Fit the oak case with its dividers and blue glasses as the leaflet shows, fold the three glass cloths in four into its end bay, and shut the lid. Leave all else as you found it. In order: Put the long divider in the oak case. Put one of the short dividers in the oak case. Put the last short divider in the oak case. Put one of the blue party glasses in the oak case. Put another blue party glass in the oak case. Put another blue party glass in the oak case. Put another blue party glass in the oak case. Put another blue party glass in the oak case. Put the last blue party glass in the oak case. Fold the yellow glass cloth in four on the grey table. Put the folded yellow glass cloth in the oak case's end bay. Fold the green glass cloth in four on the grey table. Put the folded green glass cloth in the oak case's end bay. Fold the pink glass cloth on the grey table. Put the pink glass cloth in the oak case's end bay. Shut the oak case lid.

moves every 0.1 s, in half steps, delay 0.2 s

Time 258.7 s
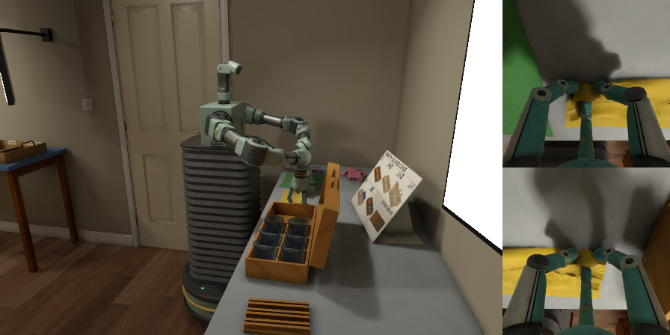C517 R553665625500600501432500427028t500476646i518510647m481510646e499588583 L563665674499600500530500404028t500524646i518490646m482490646e563591743

Ri495497499m504498500 Li497501500
Ri495498500 Li496502500m504502500
Ri496498500m504498500 Lm504502500
Ri496498500 Li496502500m504502500
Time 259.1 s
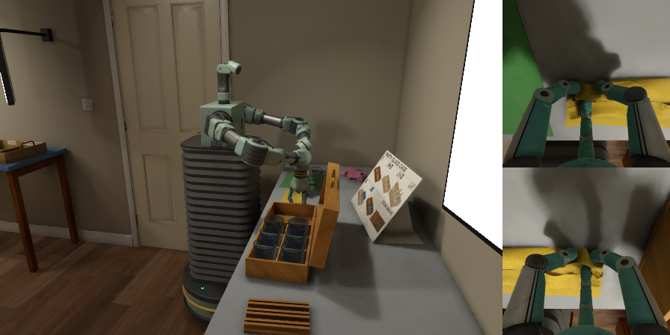C517 R553665625500600501432500427022t500476646i513507646m484509646e499588583 L563665674499600500530500404024t500524647i516491646m485491646e563591743

Ri495497499m504498500 Li496502500m504502500
Ri495497499m504498500 Lm504502500
Ri495497499 Li496502500m504502500
Ri495498499m504498500 Li496502500m505503500
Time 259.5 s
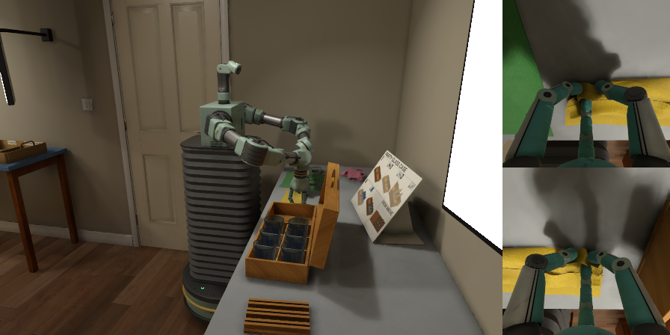C517 R553665625500600501432500427017t500476646i509505647m487507646e499588583 L563665674499600500530500404020t500524647i513493646m488493647e563591743

Ri494498499m500501500 Li495502500m501500500
Ri494498499 Li495502500
Ri493497499 Li495502500
Ri496499498m502500499 Lt500495498i493503496m508504496
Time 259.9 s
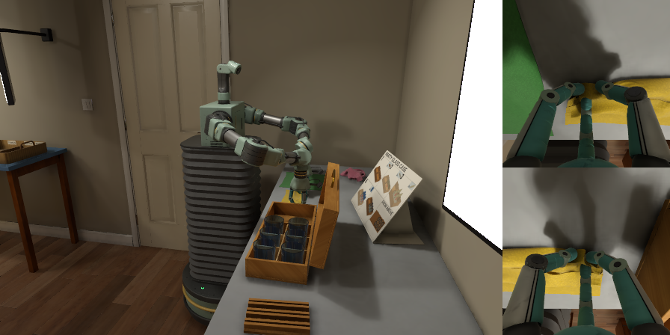C517 R553665624500600500432500427015t500476646i508503648m488506647e499588583 L563665674499600500530500404016t500524647i511495647m490494647e563591743

Rt500511496i485492489m515493492 Lt500484493i481510486m521512486
Rt500521490i473485477m528486481 Lt500475487i472515475m531518475
Rt500527485i466482467m535482472 Lt500476487i469515473m532517472
Rt500521488i467484469m533486474 Lt500479488
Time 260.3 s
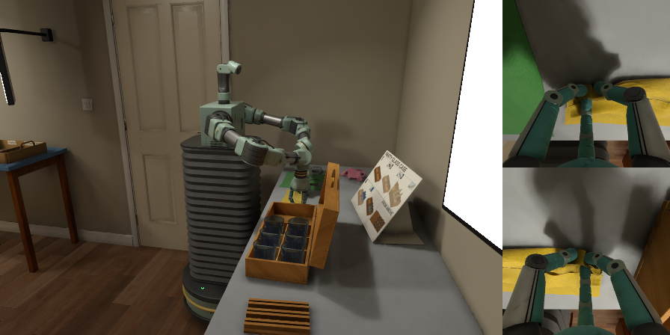C517 R553665624500600500432500427012t500478646i505502647m487505646e499588583 L563665674499600500530500404008t500519645i507499645m491496645e563591743

hold
hold
hold
hold
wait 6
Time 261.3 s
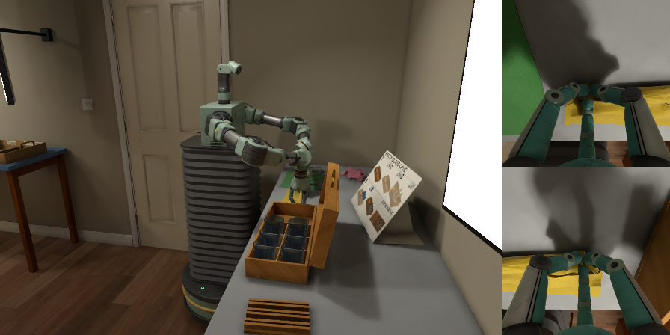C517 R553665624500600500432500427005t500484643i505499646m489501644e499588583 L563665674499600500530500404004t500516644i507501644m492499644e563591743

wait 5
R497498503 L497500503
R495496504 L495496504
R493490504 L493490504
R491484505 L489484505
R489474505 L487476504
R485468506 L485470504499500498500
R483462507498500501500 L485464504m531515474
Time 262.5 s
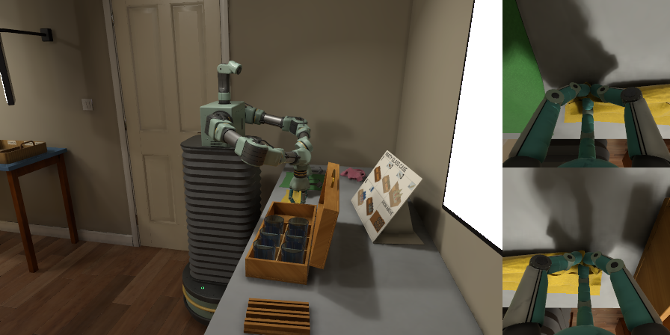C517 R552664625500600500432500427005t500484643i505499646m489501644e499587582 L562664674499600500529500404004t500515643i507502644m492499644e563590743

R479460508 L481462505
R475456507 L475456507e503484503
R469452509 L469452507
R462448511 L465446508
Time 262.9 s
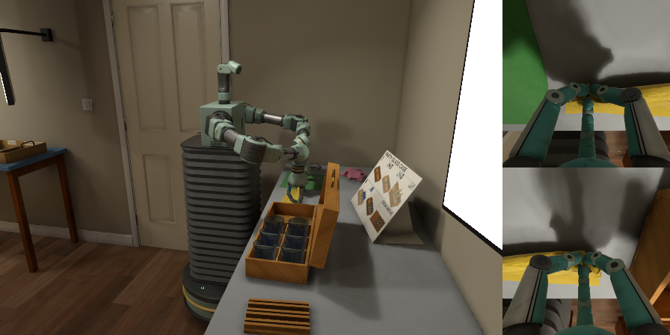C517 R550659625500600500432500427005t500484643i505499646m489501644e498585581 L560659674500600500530500404004t500515643i507502644m492499644e564587744

R458444512 L461442509
R456440513 L458440512
R456440513 L458440512
R457438510 L458440512
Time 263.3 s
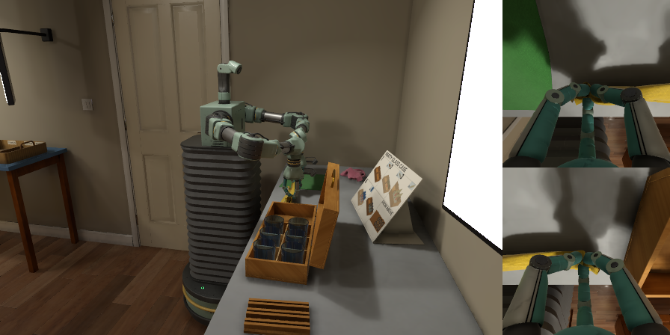C517 R543650627500600500432500427005t500484643i505499646m489501644e494580579 L554650675500600500530499404004t500515643i507502644m493499644e565582745

R458438512 L460438511
R461436509 L462436511
R465434510 L465434510
R469432509 L469432509
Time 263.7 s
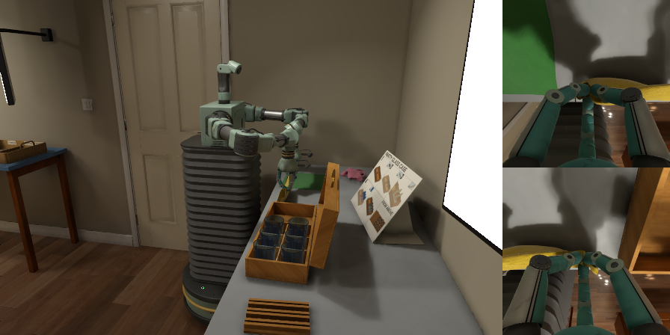C517 R538642628500600500432500427005t500484643i505499646m489501644e491576577 L548642677500600500530500404004t500515643i507502644m493499644e565578745

R473432508 L473432508
R477436507e488462495 L477436507
R481442505 L481444505
R485456506 L485458504
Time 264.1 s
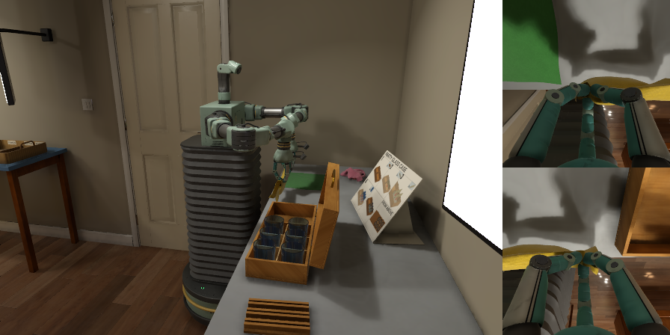C517 R533631629500600500432500427005t500484643i505499646m489501644e488570576 L544630678500600500530500404004t500515643i507502644m493499644e565570745

R489468505 L489470505
R493482504 L493482504
hold
hold
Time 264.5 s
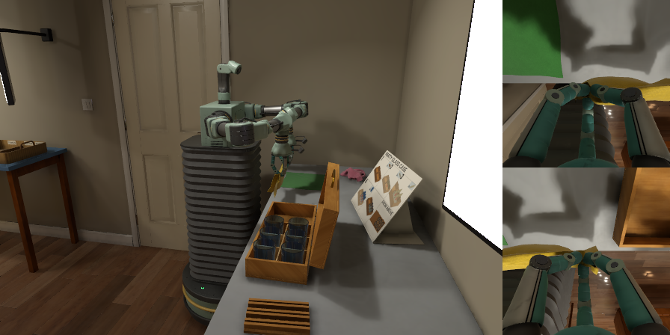C517 R531625630500600500432500427005t500484643i505499646m489501644e487566576 L542625678500600500529500404004t500515643i507502644m493499644e565566745

hold
hold
hold
hold
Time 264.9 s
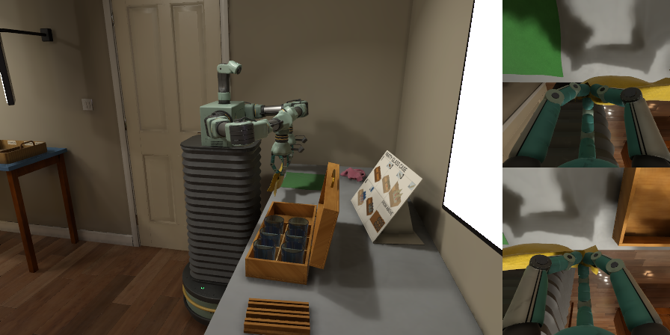C517 R531625630500600500432499427005t500484643i505499646m489501644e487566576 L542625678500600500529500404004t500515643i507502644m493499644e565566745

R530496496 L530498496
R563496488 L563496488
R600496480 L601496482
R620496476 L623496478
R630496474 L633496477
R632494473499500498500 L634496475
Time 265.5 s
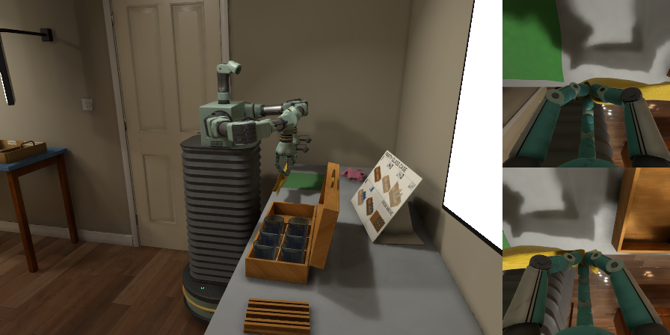C517 R541624627499600500432499427005t500484643i505499646m489501644e493565578 L551625676500600500529500404004t500515643i507502644m493499644e565564745

R623494473 L625494477501500498500e490502465
R607494476 L609494480e488502458
R572496484 L574494490
R540496493 L540496495
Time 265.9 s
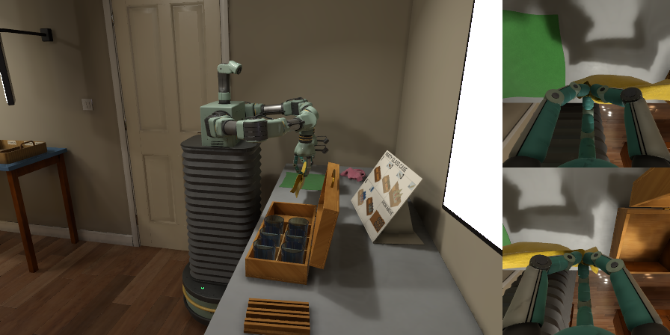C517 R559624623499600500432499427005t500484643i505499646m489501644e501564583 L570624672499600500530500404004t500515643i507502644m493499644e564563742

hold
hold
R497496503499500498500
hold
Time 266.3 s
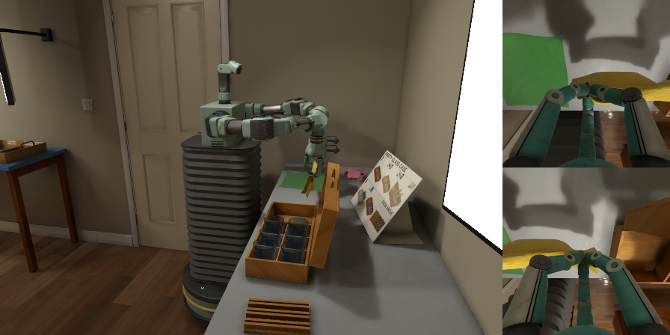C517 R569624621500600500432500427005t500484643i505499646m489501644e507564587 L580624670500600501530501404004t500515643i507502644m493499644e563563739

hold
hold
hold
hold
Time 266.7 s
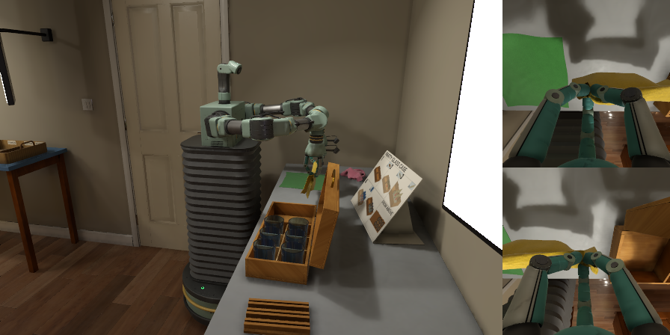C517 R568624621500600500432500427005t500484643i505499646m489501644e506564587 L580624670500600501530501404004t500515643i507502644m493499644e563563739

hold
hold
hold
hold
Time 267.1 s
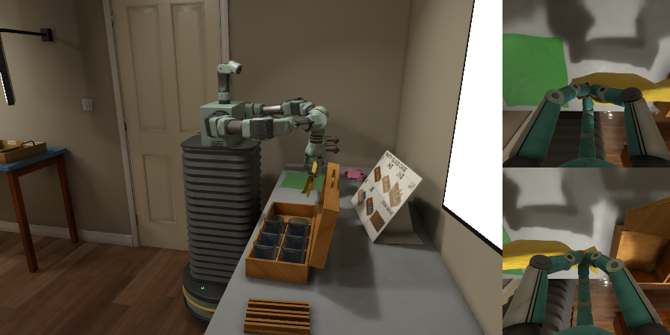C517 R568624621500600500432500427005t500484643i505499646m489501644e506564587 L580624670500600501530501404004t500515643i507502644m493499644e563563739

hold
hold
hold
hold
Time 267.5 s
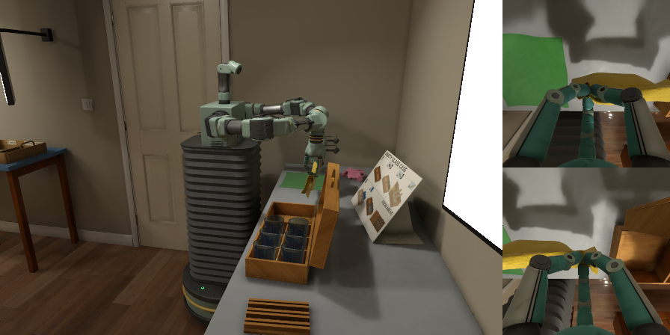C517 R568624621500600500432500427005t500484643i505499646m489501644e506564587 L580624670500600501530501404004t500515643i507502644m493499644e563563739

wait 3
R502504501 L501504502
R506512500 L504512501
R513528501 L513528501498500501500
R518540499 L518542499
R518554499 L518554499
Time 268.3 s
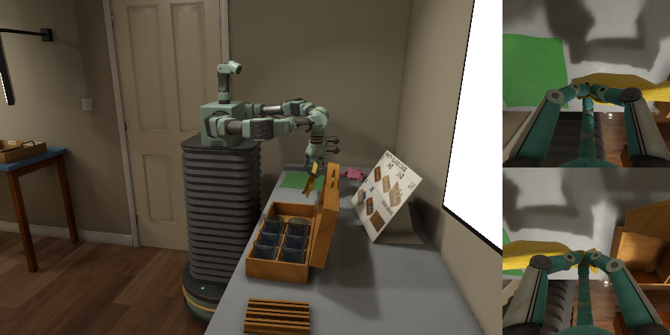C517 R569625621500600500432500427005t500484643i505499646m489501644e507564587 L580625670500600501530501404004t500515643i507502644m493499644e563563738

R515560500500500500500 L513562501
R499558502 L497560503
R479552506 L477554507
R459546509 L458546512498500499500
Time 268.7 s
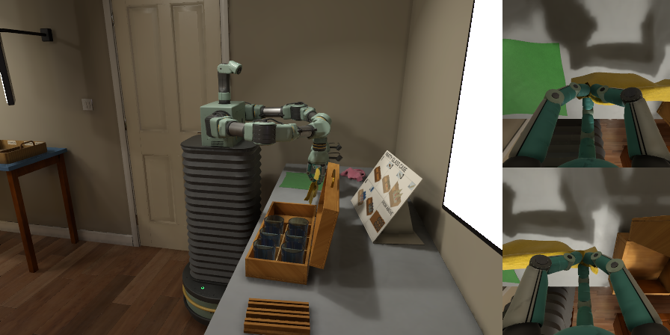C517 R572635620500600500432500427005t500484643i505499646m489501644e509570588 L583635669500600500530500405004t500515643i507502644m493499644e563570737

R444540514 L444540516
R436536516 L436536518
R434534517 L432534517
R432532517 L432532517
